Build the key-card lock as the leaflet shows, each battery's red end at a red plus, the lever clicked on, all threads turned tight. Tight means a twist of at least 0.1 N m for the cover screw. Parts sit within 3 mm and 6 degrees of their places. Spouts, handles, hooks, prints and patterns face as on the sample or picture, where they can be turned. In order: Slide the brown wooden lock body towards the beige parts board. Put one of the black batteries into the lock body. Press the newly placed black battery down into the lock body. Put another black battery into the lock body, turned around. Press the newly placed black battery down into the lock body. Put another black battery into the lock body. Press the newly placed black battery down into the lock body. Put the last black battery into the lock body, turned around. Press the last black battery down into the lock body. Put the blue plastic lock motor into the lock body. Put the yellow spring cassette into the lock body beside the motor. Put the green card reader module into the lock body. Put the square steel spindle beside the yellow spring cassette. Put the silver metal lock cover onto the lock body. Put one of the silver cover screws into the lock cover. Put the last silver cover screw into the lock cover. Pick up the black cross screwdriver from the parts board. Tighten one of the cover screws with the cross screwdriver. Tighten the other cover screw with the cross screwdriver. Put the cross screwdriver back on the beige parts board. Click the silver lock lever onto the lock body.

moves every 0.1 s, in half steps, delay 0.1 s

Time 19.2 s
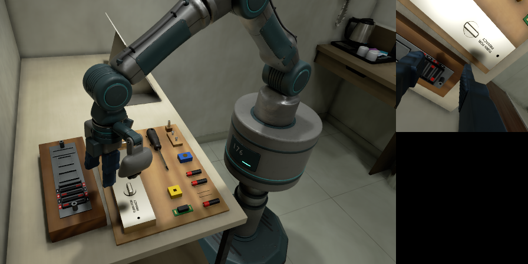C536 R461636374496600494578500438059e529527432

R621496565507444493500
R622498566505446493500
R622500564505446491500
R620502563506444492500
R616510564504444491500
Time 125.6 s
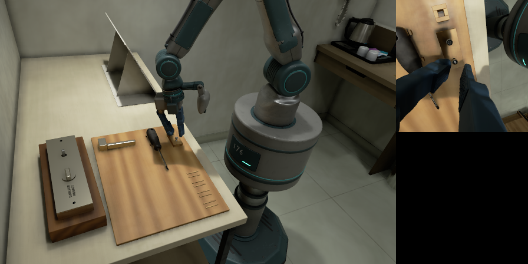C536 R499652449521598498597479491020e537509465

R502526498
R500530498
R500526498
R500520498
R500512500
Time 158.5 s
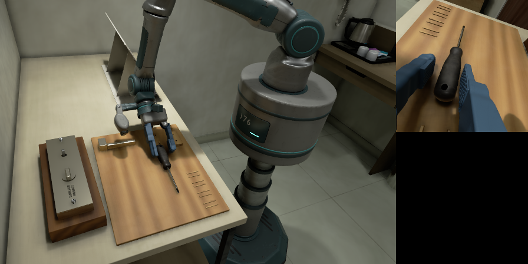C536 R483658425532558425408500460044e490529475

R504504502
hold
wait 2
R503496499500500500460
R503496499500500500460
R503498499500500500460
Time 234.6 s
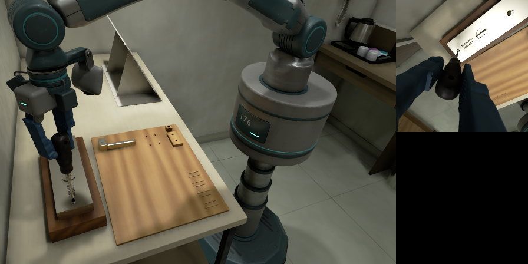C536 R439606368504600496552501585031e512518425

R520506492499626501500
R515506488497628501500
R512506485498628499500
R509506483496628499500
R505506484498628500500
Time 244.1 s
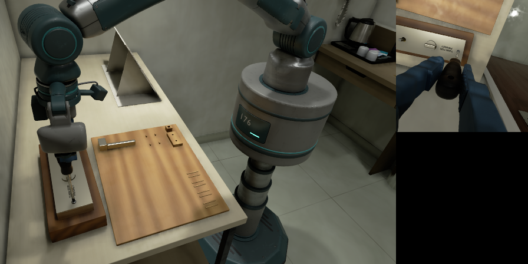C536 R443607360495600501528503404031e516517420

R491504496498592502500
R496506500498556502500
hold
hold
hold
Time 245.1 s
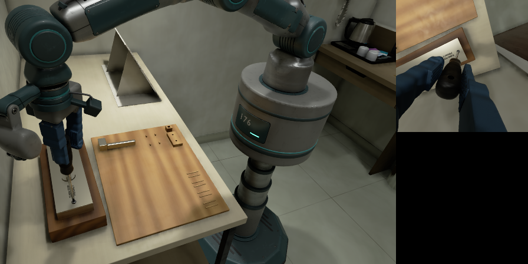C536 R441607359496600503475502403031e514523418

R507486504500466500500
R510484508500438500500
R514490512500408500500
R514494516500388500500
R513496518502376500500
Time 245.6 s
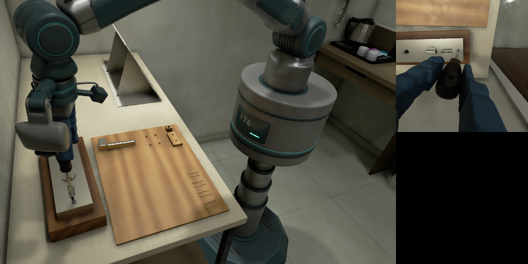C536 R442605361495600500526501403031e516517420

R510496519502374501500
R506496521501376498500
R501498521501376499500
R495498519502374499500
R493496517502374499500
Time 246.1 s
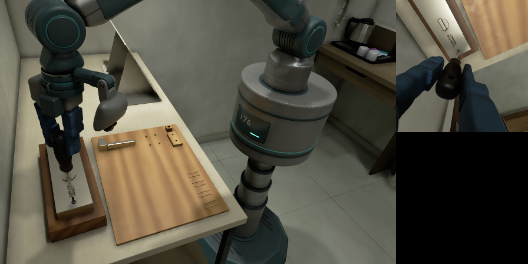C536 R443605365498600496598501479031e517511424

R490496515502374500500
R488498513500376500500
R486498510499376502500
R484498507501378503500
R486498503501390501500
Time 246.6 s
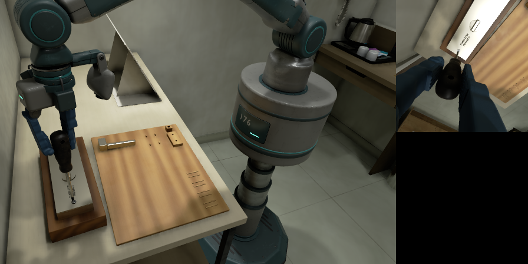C536 R440605368502600495564502577031e513515426

R489498498501410502500
R495502498500446500500
R502506499
R505510503500496500500
R505510503500504500500
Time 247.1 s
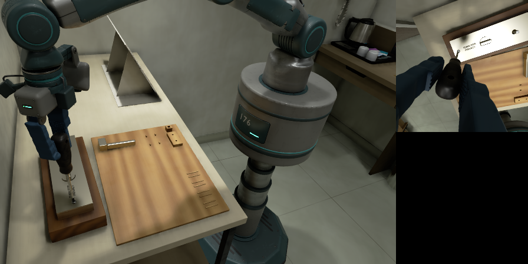C536 R437606368504600498516502599031e510521424

R509506503498532500500
R512506502498566500500
R516506500500598500500
R520506496499616498500
R520506495497626499500
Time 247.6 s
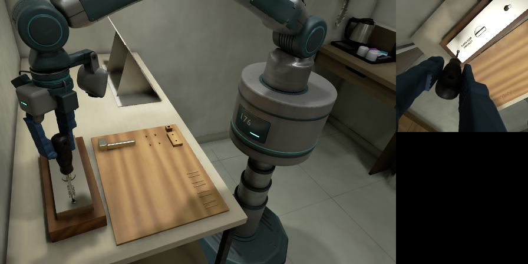C536 R440607368502600496561502579031e512517425

R520506492497628500500
R515506488497628501500
R512506485498626499500
R508506483498626500500
R507506483498628500500
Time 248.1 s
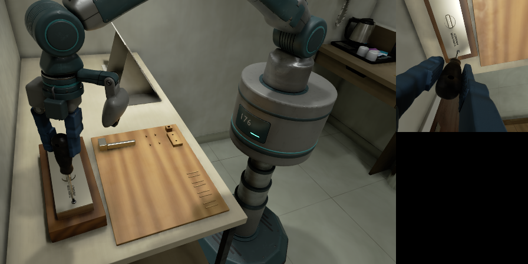C536 R443607365497600497598502482031e516512424

R502506485496628501500
R498506485497628502500
R494506487497628500500
R489506488497624500500
R488506493497610501500
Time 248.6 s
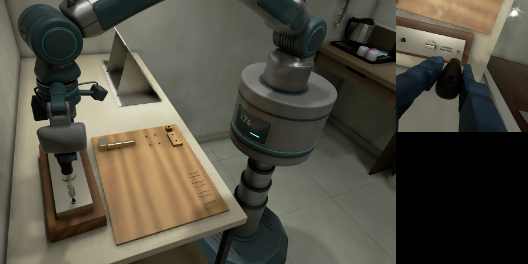C536 R443607361496600501528502404031e516517420

R490506496498592502500
R496506500498556502500
hold
hold
R500506502500502500500
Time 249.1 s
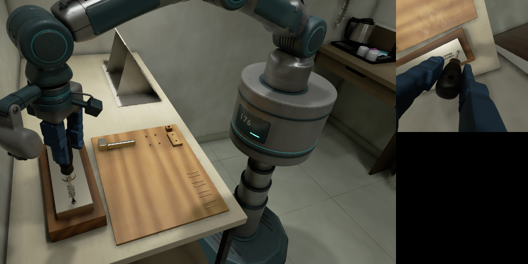C536 R441607359496600503476502403031e515522418

hold
hold
hold
R503496503498496501500
R503490505500488500500
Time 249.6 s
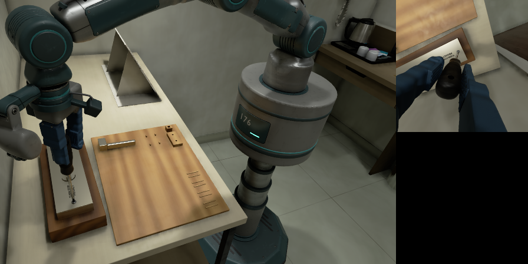C536 R441607359496600503475502403031e514523418

R508486506500466500500
R510484508500438500500
R514488512500408500500
R514494516500388498500
R513496518502378498500
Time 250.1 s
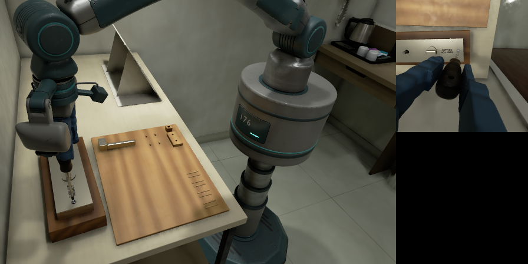C536 R442605360495600501516502401031e516517420

R508496518502376501500
R506496520500376500500
R501496521501374499500
R496498521502374499500
R493498517502374499500
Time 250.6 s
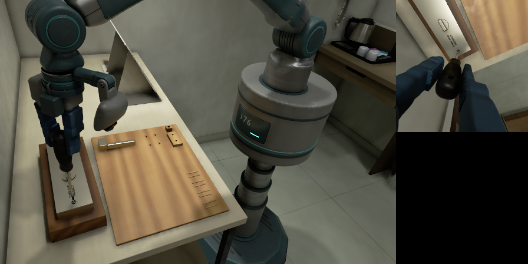C536 R444605365497600496598502479031e517511424

R490498515502376500500
R488498513502374500500
R485498507500374500500
R485496505500378500500
R486496503500392500500
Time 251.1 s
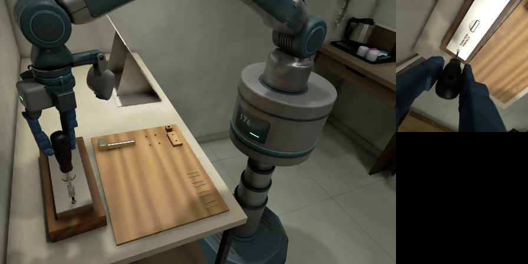C536 R440605368503600496563501577031e513515425

R490498499501410502500
R496502500499446503500
R500506500499478502500
R503510504
R504510501500506500500
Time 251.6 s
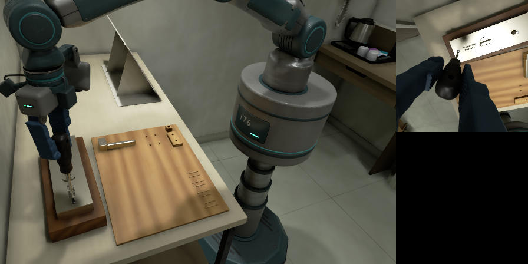C536 R437606368503600497515502599031e511520425

R509508503500532500500
R513506502500566500500
R519506502498598500500
R521506498499616498500
R520506495497624499500
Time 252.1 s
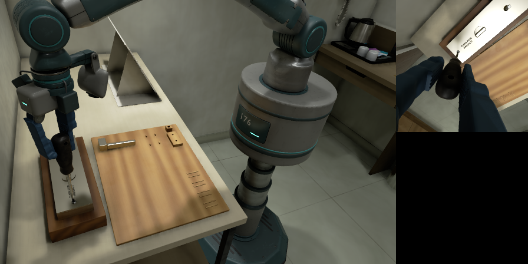C536 R440607368501600496561502579031e512517425

R519504490499626499500
R518504488497628501500
R514504486498628499500
R510504485496628499500
R505504484496626500500
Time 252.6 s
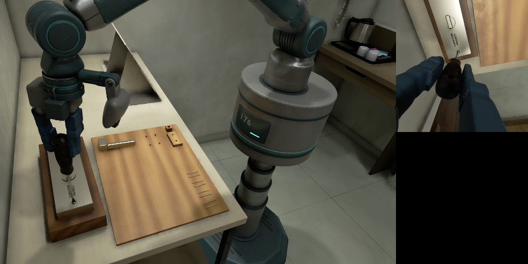C536 R444607365497600497598502482031e516512424

R501504483496626501500
R497504483498626501500
R492504485499628501500
R491504489497626500500
R490504494497612503500
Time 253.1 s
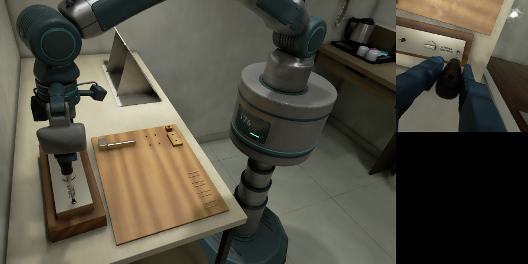C536 R443607361496600502528503404031e516517420

R490504496498590502500
R494504500498554502500
R498504502
R501504504500506502500
R500504502500502500500
